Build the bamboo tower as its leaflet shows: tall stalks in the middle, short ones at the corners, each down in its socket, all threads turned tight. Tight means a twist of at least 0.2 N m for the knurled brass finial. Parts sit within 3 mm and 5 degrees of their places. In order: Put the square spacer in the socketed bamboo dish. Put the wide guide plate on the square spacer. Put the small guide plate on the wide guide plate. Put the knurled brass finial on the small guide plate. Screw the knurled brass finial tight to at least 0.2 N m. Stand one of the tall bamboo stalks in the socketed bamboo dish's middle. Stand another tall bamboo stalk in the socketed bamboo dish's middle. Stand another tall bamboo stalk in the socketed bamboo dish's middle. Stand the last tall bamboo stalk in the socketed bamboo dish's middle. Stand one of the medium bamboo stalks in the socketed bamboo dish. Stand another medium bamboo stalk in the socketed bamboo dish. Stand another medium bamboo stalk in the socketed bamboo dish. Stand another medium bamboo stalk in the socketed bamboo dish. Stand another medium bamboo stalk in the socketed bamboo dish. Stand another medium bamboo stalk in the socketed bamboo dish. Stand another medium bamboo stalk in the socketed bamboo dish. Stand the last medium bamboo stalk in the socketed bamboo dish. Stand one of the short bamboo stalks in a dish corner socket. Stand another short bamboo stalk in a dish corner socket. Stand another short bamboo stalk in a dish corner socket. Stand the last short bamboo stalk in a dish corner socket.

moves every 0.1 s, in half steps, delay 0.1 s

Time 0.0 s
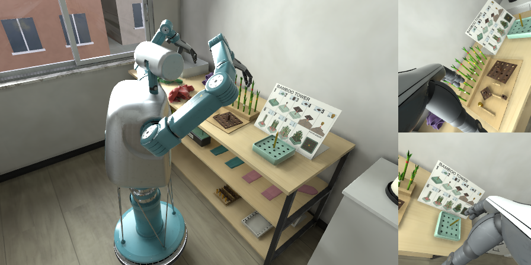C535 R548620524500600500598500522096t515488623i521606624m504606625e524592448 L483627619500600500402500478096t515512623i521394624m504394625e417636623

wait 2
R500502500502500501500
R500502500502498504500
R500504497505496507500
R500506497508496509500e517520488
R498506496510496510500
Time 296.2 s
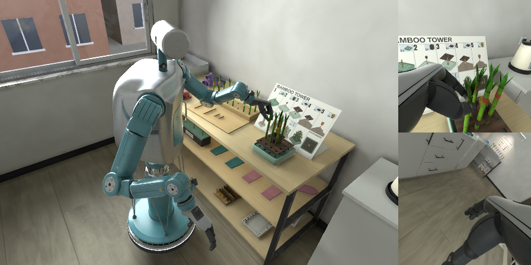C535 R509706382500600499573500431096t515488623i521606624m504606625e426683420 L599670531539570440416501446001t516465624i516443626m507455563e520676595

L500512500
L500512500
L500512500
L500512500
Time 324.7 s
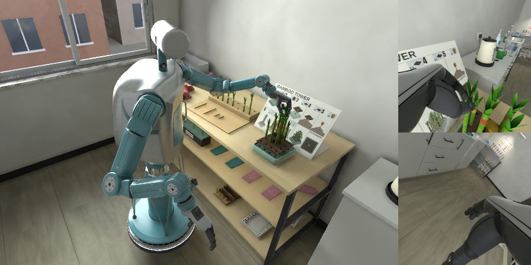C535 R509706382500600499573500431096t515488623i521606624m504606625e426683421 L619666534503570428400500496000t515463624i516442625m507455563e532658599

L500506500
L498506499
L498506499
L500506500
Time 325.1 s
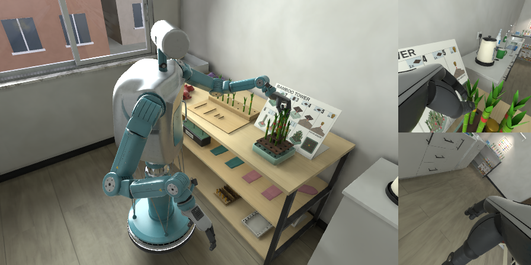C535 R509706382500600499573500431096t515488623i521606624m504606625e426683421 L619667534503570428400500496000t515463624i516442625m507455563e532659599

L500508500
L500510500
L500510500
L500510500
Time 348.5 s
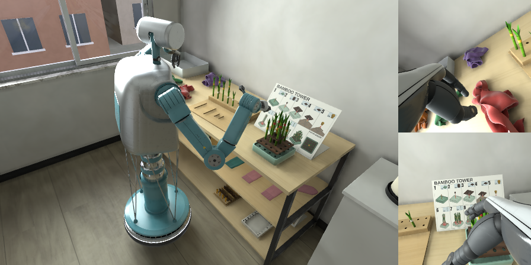C535 R574653524483571569597500524096t515488623i521606624m504606625e523677458 L461653676500600500448500415013t515473624i515433625m506457574e389648651

B499512559
B499514566
B499515571
B499515572
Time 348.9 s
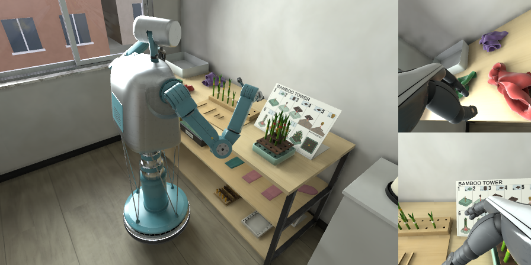C535 R570653552471571565591500541096t515488623i521606624m504606625e531677478 L433653683500600500463500407013t515473624i515433625m506457574e367648646

B499514569
B499512563
B500511555
B500509545
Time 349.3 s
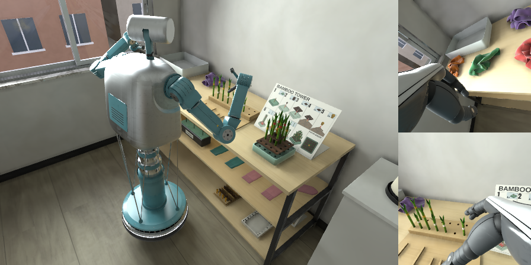C535 R559653586458571557581500559096t515488623i521606624m504606625e537677505 L397654684500600500484500401013t515473624i515433625m506457574e341648634

B500506532
B500503518
hold
hold
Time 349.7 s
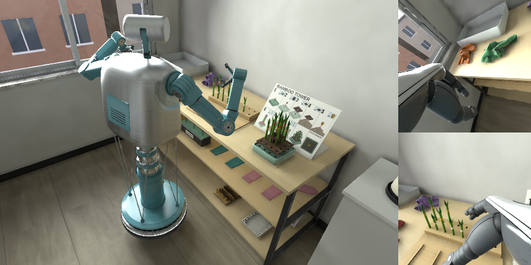C535 R551653601453571552574500567096t515488623i521606624m504606625e538677519 L380654682500600500494500400013t515473624i515433625m506457574e329648626

hold
hold
hold
Rm500499500
Ri498500500m500488501
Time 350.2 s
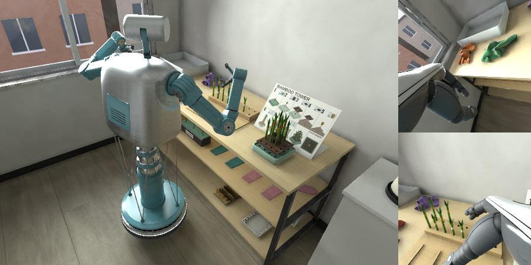C535 R551653601453571552574500567096t515488623i521606624m504606625e538677518 L380654682500600500494500400013t515473624i515433625m506457574e329648626

Ri496500500m500457488
Ri495500500m501442464
Rm502456455
Ri498500500m502479465
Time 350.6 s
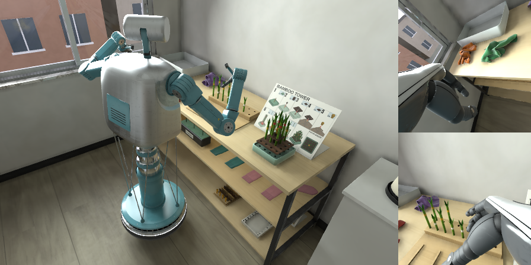C535 R551653601453571552574500567077t515488623i517605624m505554603e538677518 L380654682500600500494500400013t515473624i515433625m506457574e329648626

Rm501495484
Rm500498493
Rm500500495
R501502506t500505501i499495501 L499504504
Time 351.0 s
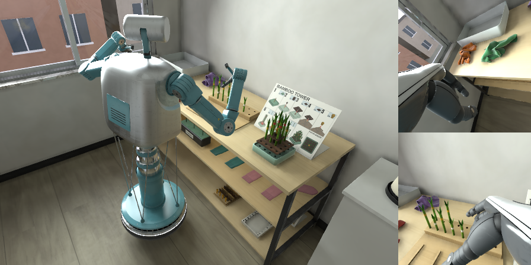C535 R551653601453571552574500567072t515488623i516605624m506544577e538677518 L380653682500600500494500400013t515473624i515433625m506457574e329648626

R503508518t500510501i499489501 L497514513503500497500
R508514535t500512501i500488501 L494530523507500495500
R510520550t500513500i500487500 L490546531512500492500
R516526565t500512500i500487500 L490566528513500490500
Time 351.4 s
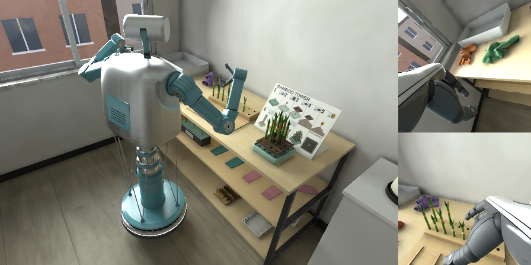C535 R552655606453571552574500567055t515499624i515593625m506544574e538677521 L379658686502600503494503400013t515473624i515433625m506457574e329651624

R523532582t500513500i500487500 L492586519516500487500
R530532592t500514500i500487500 L496600507513500490500
R536532595t500512500i500488500 L499608494e510550425
R539530597t500510500i500488500 L504608485499500502500e507532441
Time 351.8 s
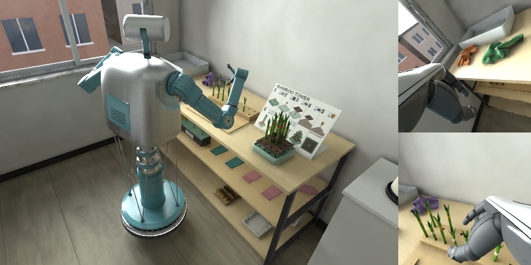C535 R558661624452571552574500568031t515514624i515577625m506544574e537675531 L378676689509599512495512401013t515473624i515433625m506457574e331663610

R541530598t500509500i500495500 L507604479492500506500
R536530597t500508500i500495500 L507592479487500510500
R530534592t500501499i500495499 L507578479485500511500
R519536583t501513497i502482496m500500498 L507560482488500511500
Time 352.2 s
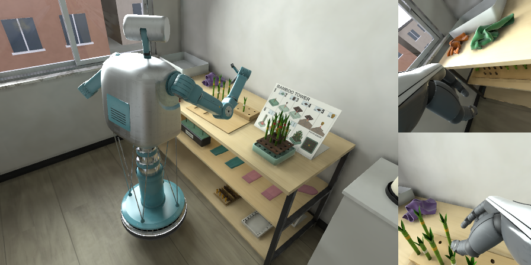C535 R565668644452571552574500568016t515525624i515569625m506544574e537669546 L379697685504600505494505400013t515473624i515433625m506457574e333668602

R505536569t500502500i500499500m500499500 L504542485492500506500
R495532550t501513497i502490497m500500499 L502524491
R490524531t499496501i499508502m500500501 L501510496
R490516518t499496501
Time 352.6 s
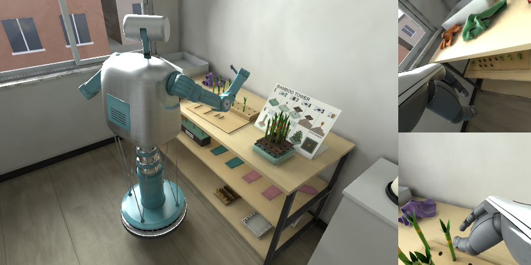C535 R566675657452571552574500568003t516533623i517558623m506543573e535664556 L380705682500600500494500400013t515473624i515433625m506457574e334670601

L500500500
hold
hold
R491512511e505496497
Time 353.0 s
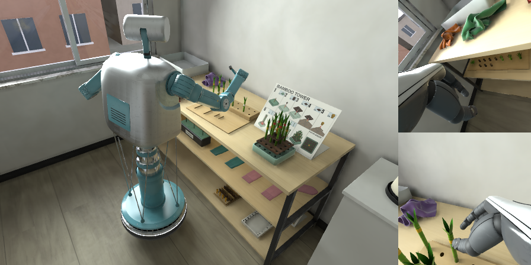C535 R565676659453571552574500567012t515527624i516566625m506544574e534664557 L380705682500600500494500400013t515473624i515433625m506457574e334670601

R482526522e506494499
R481528523e498498506
R485522518
R491512511
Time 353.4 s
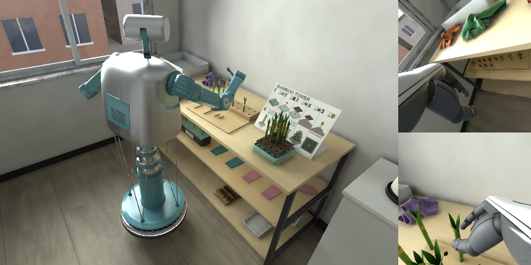C535 R562681663453571552574500567013t515527624i516566625m506544574e534663558 L380706682500600500494500400013t515473624i515433625m506457574e334670601

hold
hold
hold
Rt500505500i500496500
hold
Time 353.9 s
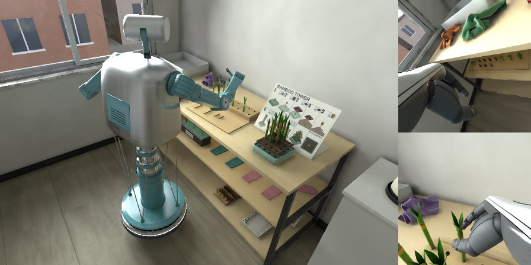C535 R561682663453571553574500567013t515527624i516566625m506544574e533664558 L380705682500600500494500400013t515473624i515433625m506457574e334670601

Ri500495500
Rt500504500i500495500
Rt500504500i500495500
Ri500495500
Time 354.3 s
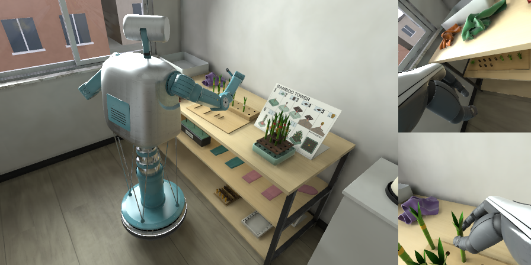C535 R561682663453571553574500567004t515533624i516560626m506544574e533664558 L380705682500600500494500400013t515473624i515433625m506457574e334670601

Rt500504500i501495500
Rt500502499i500497499
Rt501506498i501493497m500500498
Rt501510497i502490496m500500497
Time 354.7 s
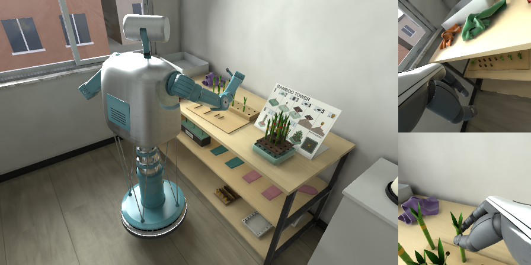C535 R561682663453571553574500567002t515534624i516557626m506544574e533664558 L380705682500600500494500400013t515473624i515433625m506457574e334670601

R500492500t501511496m500500497
R500478500i501490497m500500497
R503456500t501511497m500500497
R504438498t501510497m500500497e520476501
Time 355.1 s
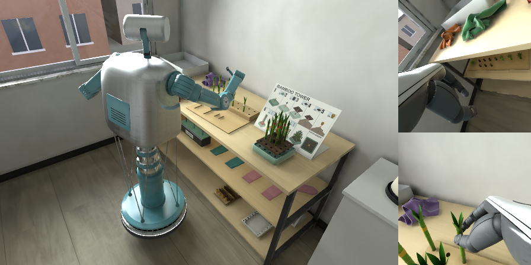C535 R561679663453571552574500567000t515535624i516557625m506544570e533663559 L380705682500600500494500400013t515473624i515433625m506457574e334670601

R512432479501502498500i502489496m500500497e528482485
R529438446501504498500
R540454417504506498500t502510497m500500497
R546472400505506497500
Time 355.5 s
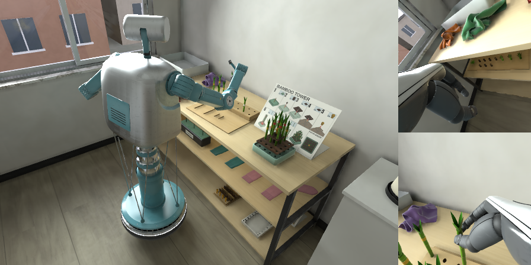C535 R565665656455571554576498565000t515535624i516556625m506544567e539660555 L380705682500600500494500400013t515473624i515433625m506457574e334670601

R540486393507506495500
R528492388507508495500m500500497
R506496386505508497500
R483496385507508498500
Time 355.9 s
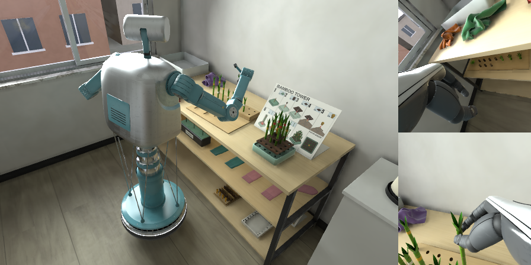C535 R573662634461570560579492560000t515535624i516556625m506544564e543667537 L380705682500600500494500400013t515473624i515433625m506457574e334670601

R471494388507510498500
R471492388505510497500
R488492386505510497500
R513494387504508498500
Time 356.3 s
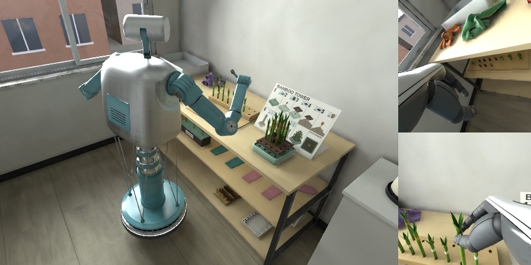C535 R568660610468568566583487554000t515535624i516556625m506544563e540674513 L380705682500600500494500400013t515473624i515433625m506457574e334670601

R538496391506508499500
R554496397506508499500e475496430
R562496400503510500500e481494445
R566496404500510500500e487490456
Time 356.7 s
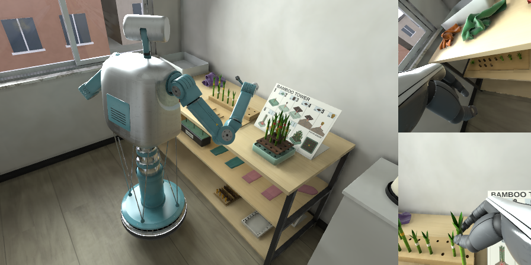C535 R577659588473565571587484547000t515535624i516556625m506544563e535675494 L380705682500600500494500400013t515473624i515433625m506457574e334670601

R571496408502510501500
R577494410502508501500
R578494412499508502500
R579496414497510503500
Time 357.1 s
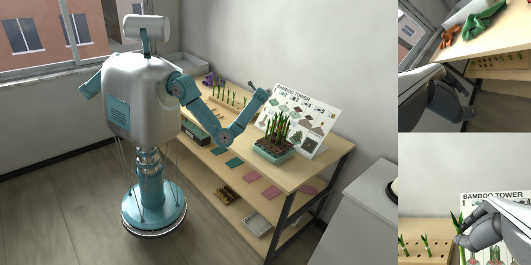C535 R593658568477564573590484542000t515535624i516556625m506544563e533672486 L380705682500600500494500400013t515473624i515433625m506457574e334670601

R579496417497510503500
R580494419496508505500
R582494420495508503500
R582492420493510505500
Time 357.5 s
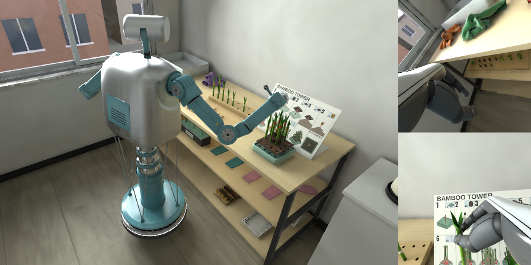C535 R610657551480565573592488536000t515535624i516556625m506544563e538665483 L380705682500600500494500400013t515473624i515433625m506457574e334670601

R580492419493510505500
R577492416493510505500
R567492407492510506500
R552490400492510506500
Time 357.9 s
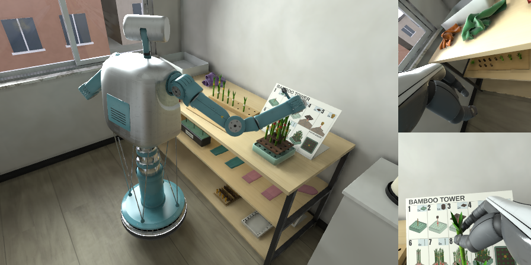C535 R627655533482567572595493531000t515535624i516556625m506544563e545653483 L380705682500600500494500400013t515473624i515433625m506457574e334670601

R520494400491510505500
R480502405491510505500
R455516429493510505500
R453534463495508503500
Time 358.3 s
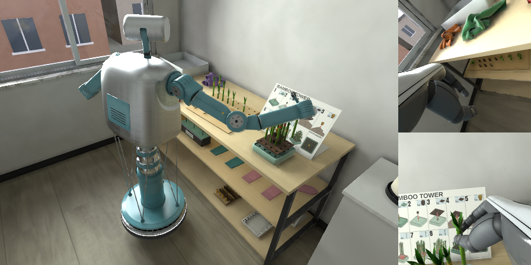C535 R628655513484570569597498524000t515535624i516556625m506544563e547645479 L380705682500600500494500400013t515473624i515433625m506457574e334670601

R464540491
R481534507
R494524511
R498516506
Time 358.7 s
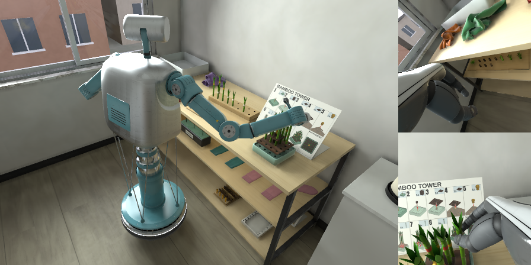C535 R622662511485571568598500522000t515535624i516556625m506544563e540655476 L380705682500600500494500400013t515473624i515433625m506457574e334670601

R499512502
R500508500
hold
R500502500
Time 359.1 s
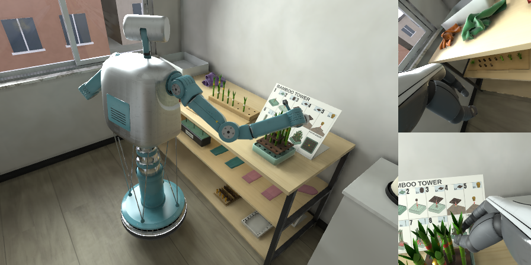C535 R622664511485571568598500522000t515535624i516556625m506544563e539656476 L380705682500600500494500400013t515473624i515433625m506457574e334670601

hold
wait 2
R502502501
R504506501
R504508501
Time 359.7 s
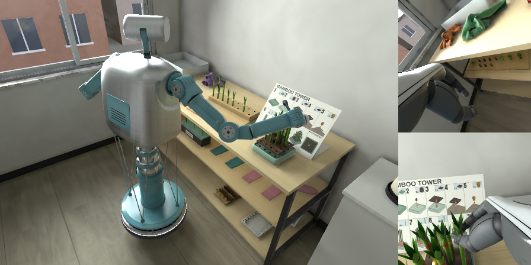C535 R622664511485571568598500522000t515535624i516556625m506544563e539656476 L380705682500600500494500400013t515473624i515433625m506457574e334670601

R503506500
R500506500
R500506500
R500508500
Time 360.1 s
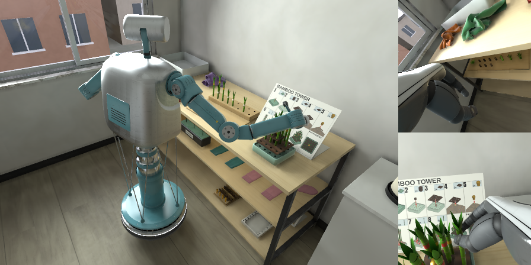C535 R623666511485571568598500522000t515535624i516556625m506544563e540656477 L380705682500600500494500400013t515473624i515433625m506457574e334670601

R500506500
R500506500
R500506500t503510497m500501500
R500508500
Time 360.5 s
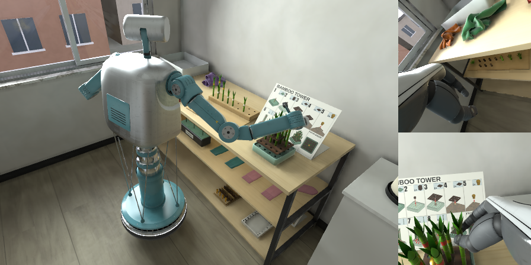C535 R623667511485571568598500522000t515535624i516556625m506544563e539657477 L380705682500600500494500400013t515473624i515433625m506457574e334670601

R500510500
R500512500
R500512500
R500510500
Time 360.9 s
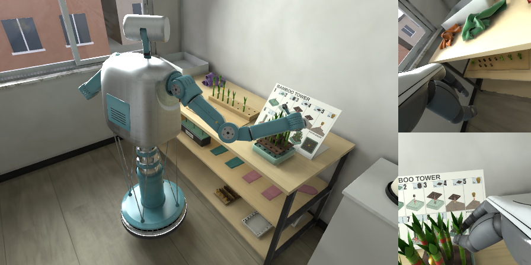C535 R623669511485571568598500522001t516535624i516556625m507545563e539658477 L380705682500600500494500400013t515473624i515433625m506457574e334670601

R500510500
R500512500
R499512502
R499512502
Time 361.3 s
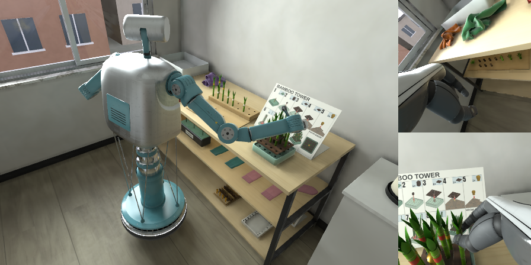C535 R623672511485571568598500522001t516535624i516556625m507545563e539659478 L380705682500600500494500400013t515473624i515433625m506457574e334670601

R500512500
R500512500
R500510500
R500512500
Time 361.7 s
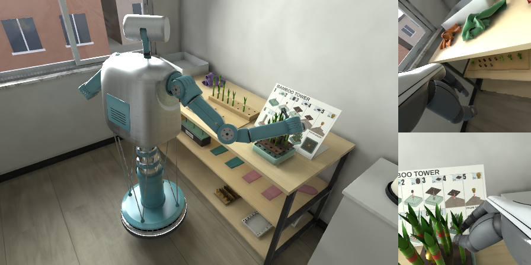C535 R623674511485571568598500522001t516535624i516556625m507545563e538660478 L380705682500600500494500400013t515473624i515433625m506457574e334670601

R500512500
R500512500
R500500500
Rt500510497
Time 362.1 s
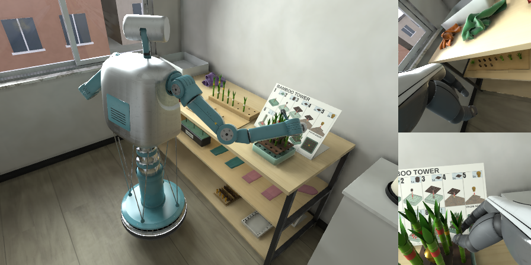C535 R623676511485571569598499522001t517535624i516556625m507545563e538661478 L380705682500600500494500400013t515473624i515433625m506457574e334670601

hold
hold
hold
hold
R501494498
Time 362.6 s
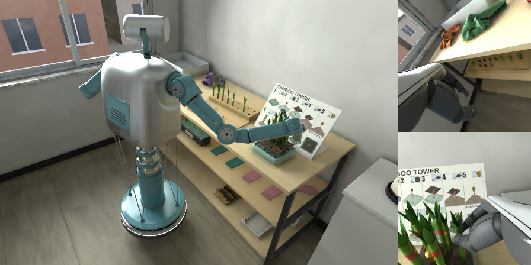C535 R623676511485571568598500522001t516535624i516556625m507545563e538660478 L380705682500600500494500400013t515473624i515433625m506457574e334670601

R501488498
R500488500
hold
hold
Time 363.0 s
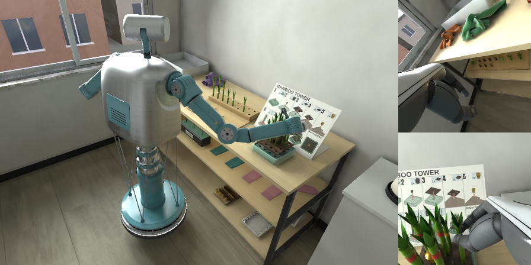C535 R623674511485571568598500522001t516535624i516556625m507545563e538660478 L380705682500600500494500400013t515473624i515433625m506457574e334670601

hold
hold
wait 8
R498500496501502498500
R497500495504502495500
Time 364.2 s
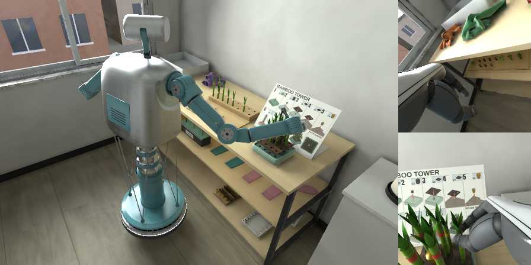C535 R623674511485571568598500522001t516535624i516556625m507545563e538660478 L380705682500600500494500400013t515473624i515433625m506457574e334670601

R495500493504500495500
R497502495504500495500
R497506497t500511497
R498510499
